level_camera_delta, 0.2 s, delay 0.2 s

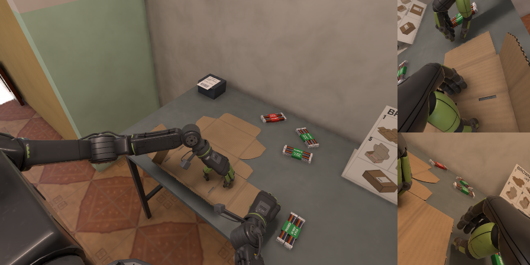R 211 729 398, 21 89 42, 57 -45 68, 13, tips 15 33 124, 21 61 126, 4 61 125, -12 62 122, -28 64 109. L 69 742 500, 1 100 0, -94 1 35, 55, tips 15 -10 124, 20 -80 125, 4 -79 124, -13 -83 122, -28 -85 110. Base. Camera 759, 0 70 72, 100 0 0

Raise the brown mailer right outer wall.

R501512501500500500501t500500500i500500500m500500500r500500500l500500500 L496518500500500500497t500496500i500499500m500497501r500500500l500501500 B500500500
